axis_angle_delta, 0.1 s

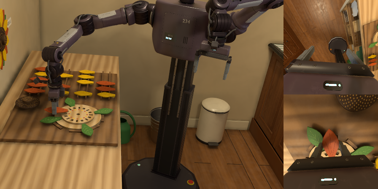R 512 -462 67, 0 0 -100, -90 -43 0, 54. L 454 235 422, 0 0 -100, 0 -100 0, 110. Base. Camera 1788 412 980, -84 -29 -46, -37 92 10

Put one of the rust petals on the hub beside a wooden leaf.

right position: 0.1 0.0 -0.2; gripper: 4.4
base: 0.0 0.0 0.0
